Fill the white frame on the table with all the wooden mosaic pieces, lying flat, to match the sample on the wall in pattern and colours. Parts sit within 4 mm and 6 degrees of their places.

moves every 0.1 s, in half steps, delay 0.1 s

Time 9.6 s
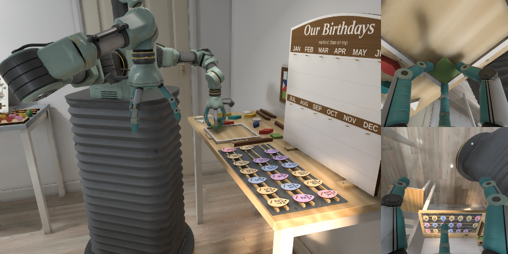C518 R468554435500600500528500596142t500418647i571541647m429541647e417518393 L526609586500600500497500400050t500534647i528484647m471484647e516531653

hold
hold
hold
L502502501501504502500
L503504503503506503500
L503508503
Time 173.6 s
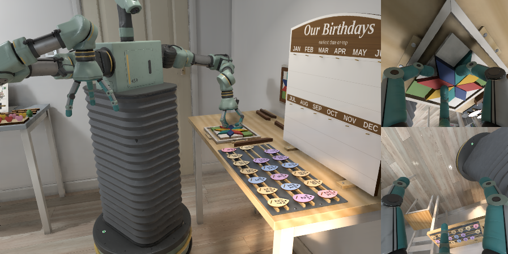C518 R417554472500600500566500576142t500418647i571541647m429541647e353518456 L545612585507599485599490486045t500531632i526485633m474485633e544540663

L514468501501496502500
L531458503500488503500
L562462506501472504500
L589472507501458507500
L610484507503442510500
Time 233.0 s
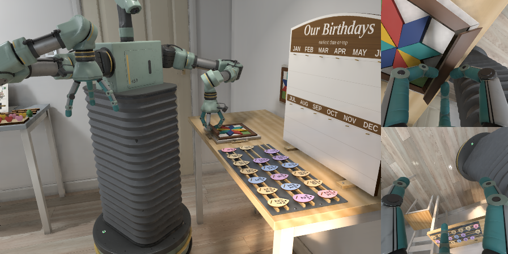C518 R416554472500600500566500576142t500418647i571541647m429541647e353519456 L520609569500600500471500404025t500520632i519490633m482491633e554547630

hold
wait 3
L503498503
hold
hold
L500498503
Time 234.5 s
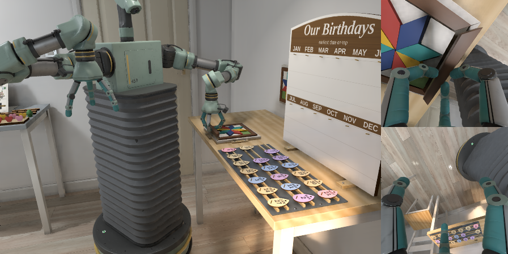C518 R416554472500600500566500576142t500418647i571541647m429541647e353519456 L520610569498600500468500405025t500520632i519490633m482491633e553547631

L500514503
L501510502
L503506503
L505502503
L507500505
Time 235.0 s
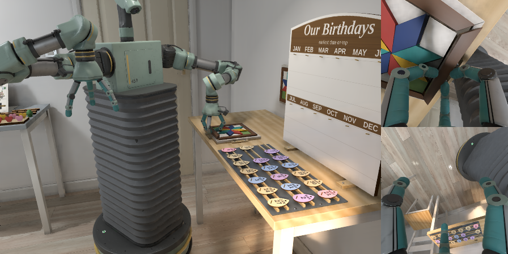C518 R416554472500600500566500576142t500418647i571541647m429541647e353519456 L521613569498600500468499405025t500520632i519490633m482491633e553549632

L508498504
L508496504
hold
hold
hold
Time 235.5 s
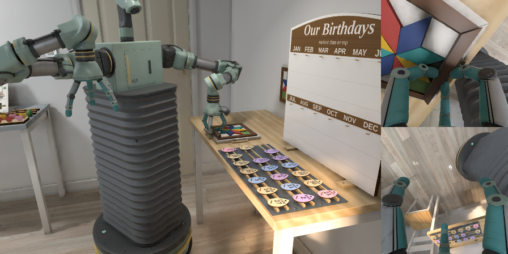C518 R416554472500600500566500576142t500418647i571541647m429541647e353519456 L522613570497600500468499405025t500520632i519490633m482491633e553548633

L500500500500500503500
hold
L500502500500500503500
hold
L498502501
hold
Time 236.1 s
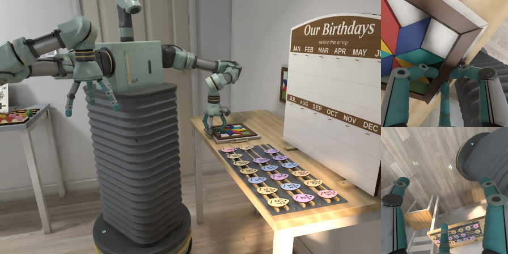C518 R416554472500600500566500576142t500418647i571541647m429541647e353519456 L522613570496600500468499405025t500520632i519490633m482491633e553548634

hold
hold
Li498501499m502500499
Li499500500m501500500
Lt500502500i501499500m499499500
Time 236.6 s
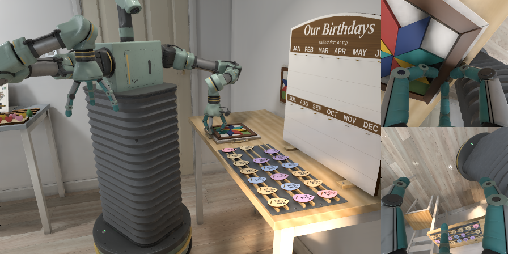C518 R416554472500600500566500576142t500418647i571541647m429541647e353519456 L522614570496600500468499405025t500520632i519490633m482491633e553548634

Lt500503500i502499500m497498500
Lt500505500i504498500m496497500
Lt500506500i506497500m493496500
Li506496500m495497500
Lt500503500i505497499
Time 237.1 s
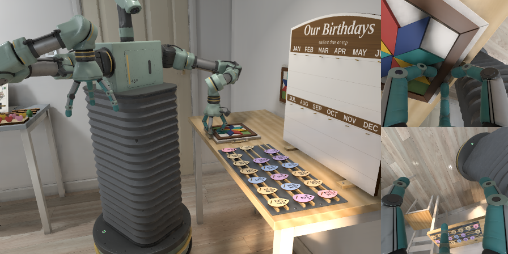C518 R416554472500600500566500576142t500418647i571541647m429541647e353519456 L522614569496600500468499405034t500525632i523488633m478488633e553549633

Li503497499
Lm500499500
Li501499500
Li500500501
hold
Li499501501
hold
Li499501500
L500494503i499501500
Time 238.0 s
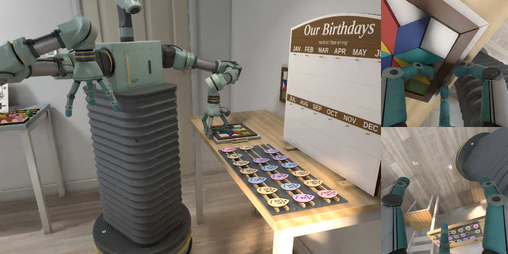C518 R416554472500600500566500576142t500418647i571541647m429541647e353519456 L522614570496600500468499405041t500528632i526485633m476486633e553548633

L500486503
L503476497502500499500i499501500
L511466488505500496500i499501500
L523468478509500492500
L533480470514500488500
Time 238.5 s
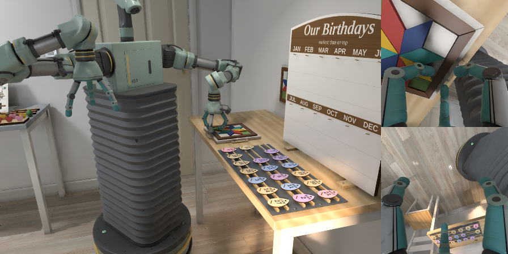C518 R416554472500600500566500576142t500418647i571541647m429541647e353519456 L523610569497600502468501405040t500528632i525486633m476486633e553547632

L533496470514500488500
L525506477511500491500
L515510487
L506510495
L500510500
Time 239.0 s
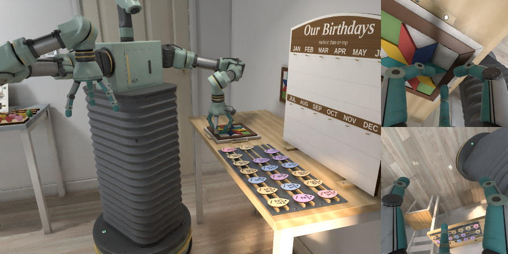C518 R417554472500600500566500576142t500418647i571541647m429541647e353519456 L529610564503599510468510406040t500528632i524486633m476486633e555544622

L498510501
L500510503
L501510502
hold
hold
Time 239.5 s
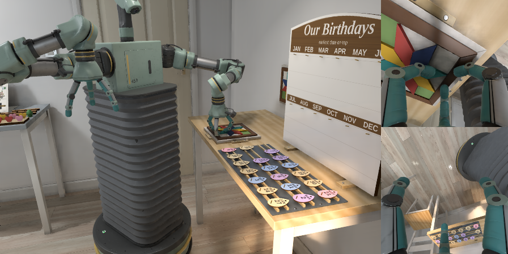C518 R416554472500600500566500576142t500418647i571541647m429541647e353519456 L529612563503599510468510406040t500528632i524486633m476486633e555545622

L498496501
L498490501
L498484501
L500480503
L500482503
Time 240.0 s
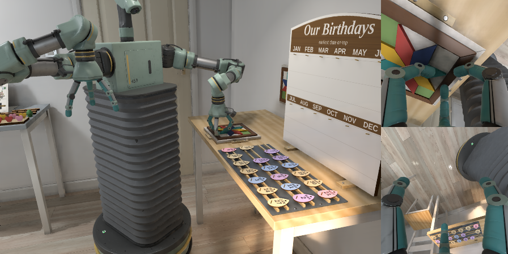C518 R416554472500600500566500576142t500418647i571541647m429541647e353519456 L529611563503599509468510406040t500528632i524486633m476486633e555545622

hold
hold
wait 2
L500492500
L500488500
L500494497
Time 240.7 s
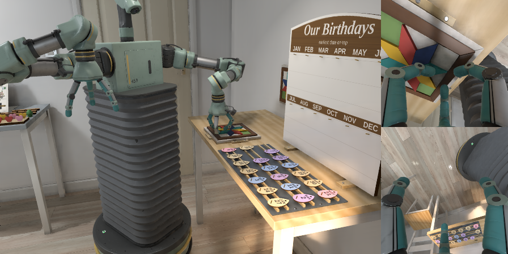C518 R416554472500600500566500576142t500418647i571541647m429541647e353519456 L529609563503599509468510406040t500528632i524486633m476486633e555544622

L500504497
L500510500
L501510502
L500510503
L500512503
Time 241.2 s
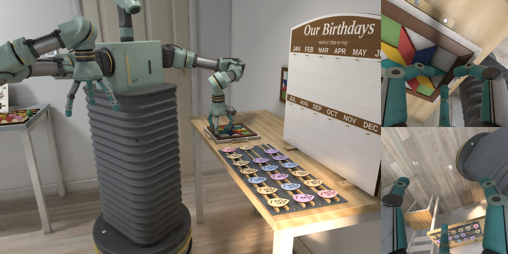C518 R416554472500600500566500576142t500418647i571541647m429541647e353519456 L529610563503599509468510406040t500528632i524486633m476486633e555544621

L498512501
L498510501
hold
hold
L500494503
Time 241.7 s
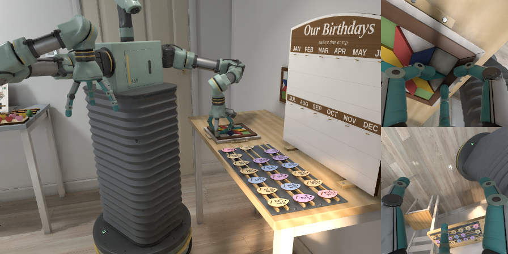C518 R416554472500600500566500576142t500418647i571541647m429541647e353519456 L529613563503599510468510406040t500528632i524486633m476486633e555545621

L500486503
L500480503
L500478503
hold
hold
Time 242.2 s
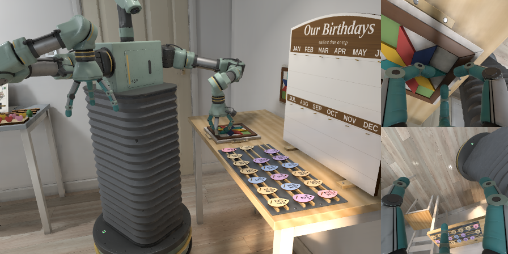C518 R416554472500600500566500576142t500418647i571541647m429541647e353519456 L529610563503600509468510406040t500528632i524486633m476486633e555544621

L498496501
hold
hold
L500490503
L500478503
L501454504
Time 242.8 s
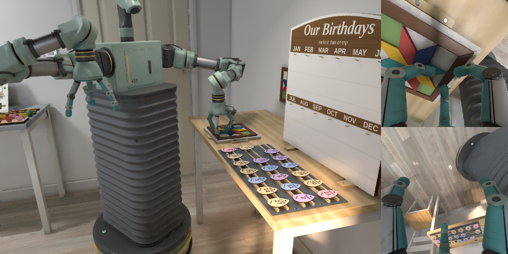C518 R416554472500600500566500576142t500418647i571541647m429541647e353519456 L529609563503599509468510406040t500528632i524486633m476486633e555543621

L503434510
L510412525498500501500
L518404547496500501500
L529412575494500502500
L538430599493500504500
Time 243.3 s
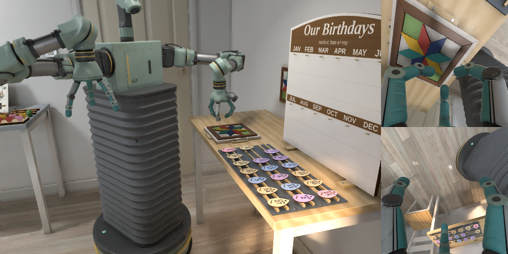C518 R416554472500600500566500576142t500418647i571541647m429541647e353519456 L532593567503600508468508406040t500528632i524486633m476486633e556535626

L545456613491500505500
L546478618491500505500
L541492606493500504500
L535498588494500502500
L524498563
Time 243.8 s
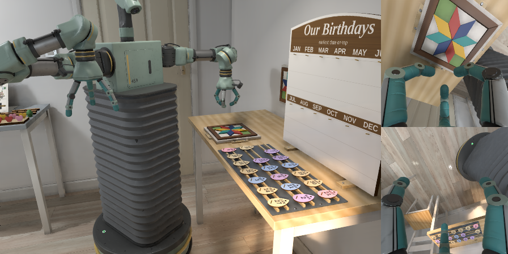C518 R417554473500600500566500576142t500418647i571541647m429541647e353519456 L540586590500600501468501405040t500528632i524486633m476486633e549528657

L516498541
L508498522
hold
hold
hold
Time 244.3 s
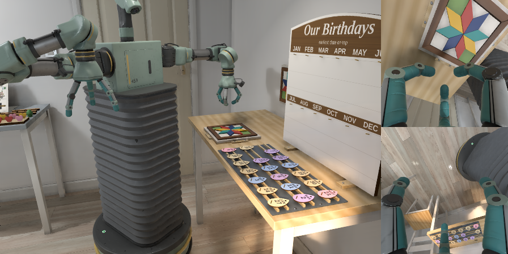C518 R417554472500600500566500576142t500418647i571541647m429541647e353519456 L543586597500600500468500405040t500528632i524486633m476486633e543527667

hold
hold
hold
hold
hold
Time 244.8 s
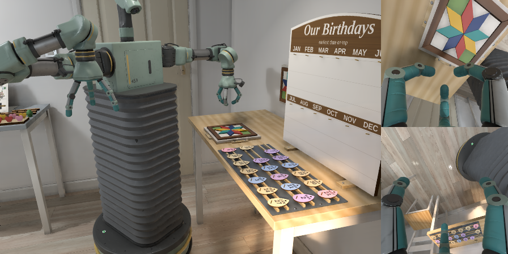C518 R417554472500600500566500576142t500418647i571541647m429541647e353519456 L543586597500600500468500405040t500528632i524486633m476486633e543527667

hold
hold
hold
hold
hold
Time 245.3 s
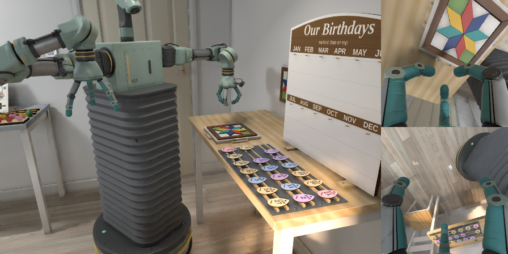C518 R417554472500600500566500576142t500418647i571541647m429541647e353519456 L543586597500600500468500405040t500528632i524486633m476486633e543527667

done
